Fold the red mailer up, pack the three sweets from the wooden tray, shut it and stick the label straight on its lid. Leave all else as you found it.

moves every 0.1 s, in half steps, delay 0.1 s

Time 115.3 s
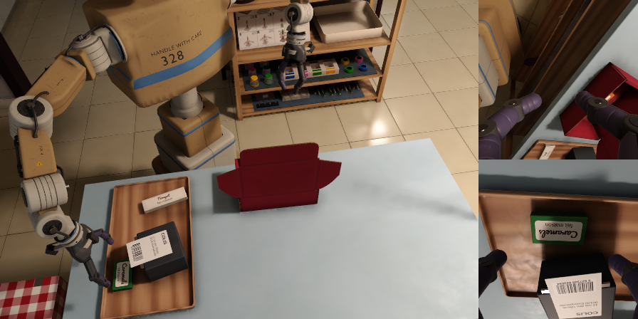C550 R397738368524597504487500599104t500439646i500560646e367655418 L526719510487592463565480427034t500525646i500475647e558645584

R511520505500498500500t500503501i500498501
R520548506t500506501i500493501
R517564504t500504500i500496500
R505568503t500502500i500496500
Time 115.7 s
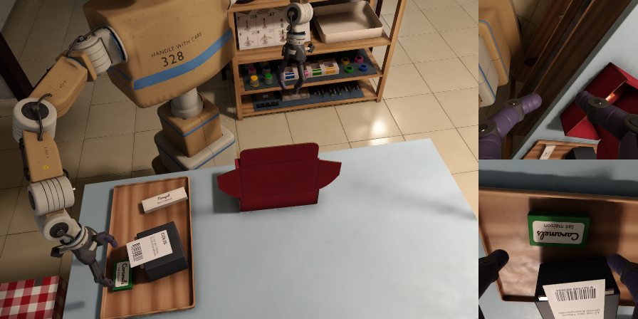C550 R399743369524597504486499599099t500442646i500558647e369657418 L526719510487592463565480427034t500525646i500475647e557645584

R499560504i500500499
R499546504t500501500i500495500
R501522503t500499500i500501500
R501504503t500499500
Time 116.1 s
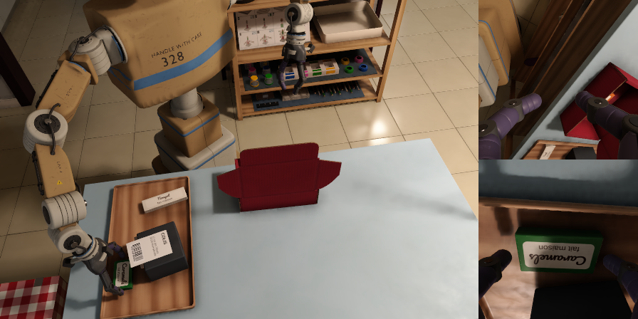C550 R400756369524597504486499599092t500444646i500554646e371665417 L526719510487592463565480427034t500525646i500475647e557645584

hold
Rt500505500i500495500
Rt500506500i500495500
Ri500495500
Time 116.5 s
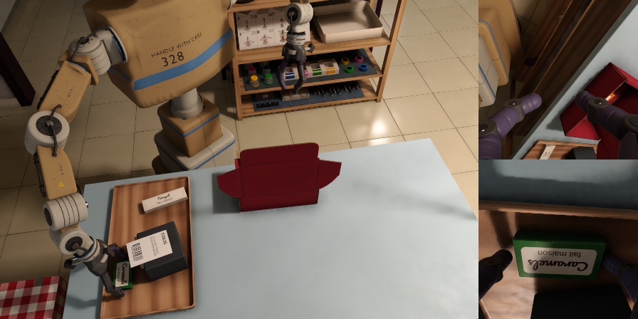C550 R400757369524597504486500599089t500446646i500552647e371666417 L526719510487592463565480427034t500525646i500475647e557645584

Ri500495500
Rt500501500i500495500
Rt500498500i500499500
Rt500502500i500495500
Rt500507500i500490500
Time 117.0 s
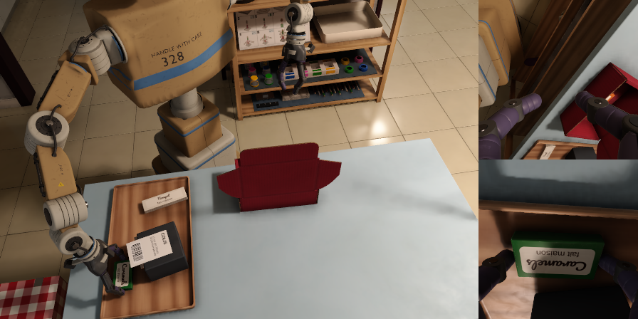C550 R400757369524597504486500599084t500448646i500548647e371666417 L526719510487592463565480427034t500525646i500475647e557645584

Rt500509500i500486499
hold
Rt500511500i500485499
Ri500485499
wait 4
R503496507
hold
hold
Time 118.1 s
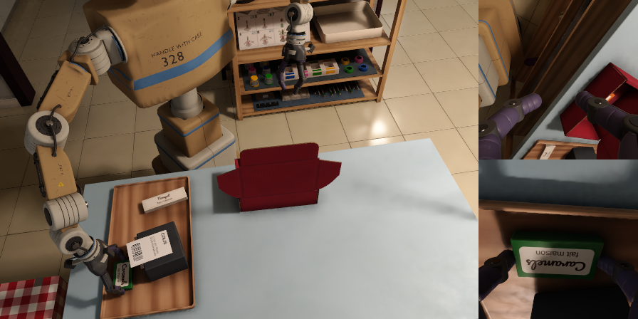C550 R400757369524597504486500599080t500450646i500546646e371666417 L526719510487592463565480427034t500525646i500475647e557645584

hold
R491452503
R483408503499502502500
R478392504
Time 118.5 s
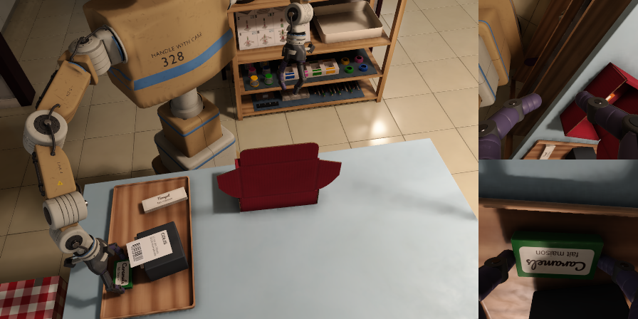C550 R399754369524597504486500599080t500450646i500546646e370664417 L526719510487592463565480427034t500525646i500475647e557645584

R479400510500504500500
R503430531503516499500
R529462556502526501500
R546482570500534500500
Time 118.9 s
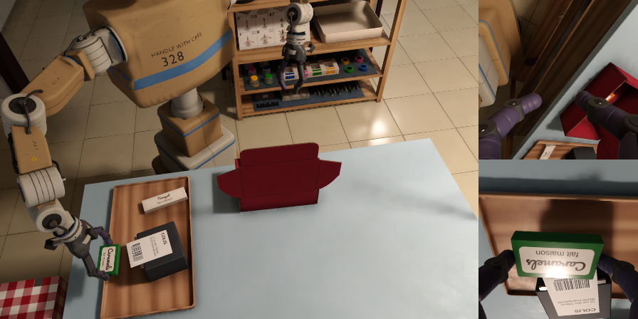C550 R397735371524597502492500600080t500450646i500546646e361654420 L526719510487592463565480427034t500525646i500475647e557645584

R553490578500538500500
R557494580501538498500
R559494580501536498500e496498502
R558496581501536498500e507492497
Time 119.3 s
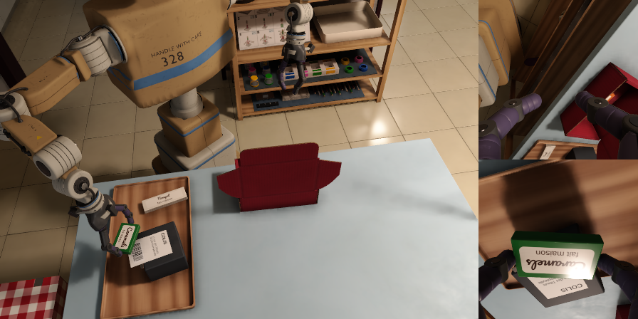C550 R408733386523597495518501598080t500450646i500546646e351655423 L526719510487592463565480427034t500525646i500475647e557645584

R558494581503538499500
R556496582503540499500
R558496581501540498500
R558496581501538498500
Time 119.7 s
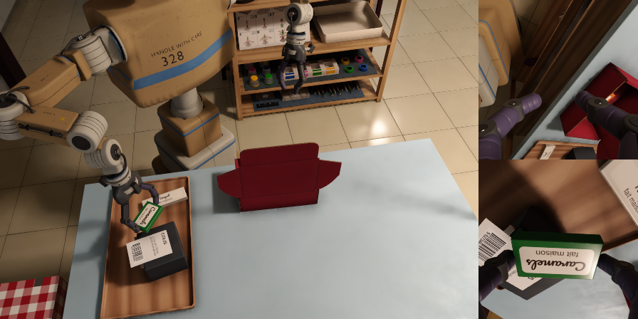C550 R420732403521597488545501589080t500450646i500546646e355654422 L526719510487592463565480427034t500525646i500475647e558645584

R558494578503538499500e585468483
R557496580503538499500e600458488
R557494580501538498500e613454498
R555496579501538498500e622456509
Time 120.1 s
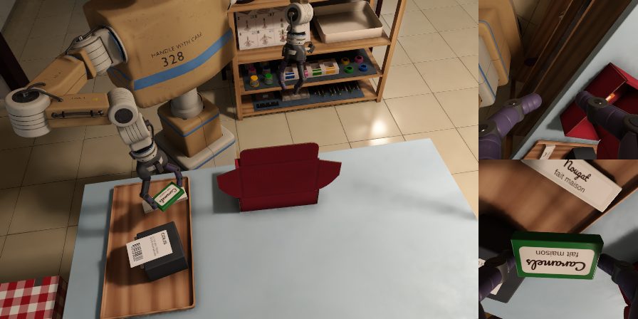C550 R433732419517597483568501574080t500450646i500546646e372648418 L526719510487592463565480427034t500525646i500475647e557645584

R556496577501540498500e629462520
R558496578503540499500e630462536
R553494575503536499500e619468545
R530496545500522500500
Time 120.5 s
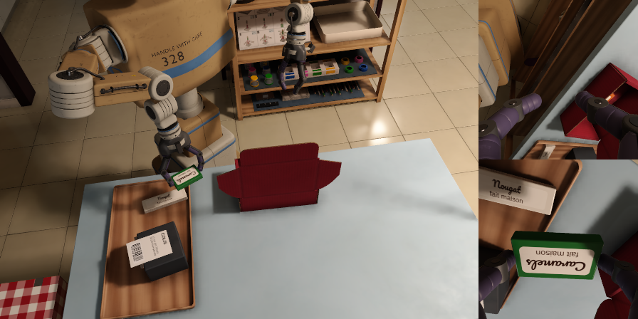C550 R445732436512597479586500551080t500450646i500546646e400638423 L526719510487592463565480427034t500525646i500475647e557645584

R508498517
hold
hold
hold
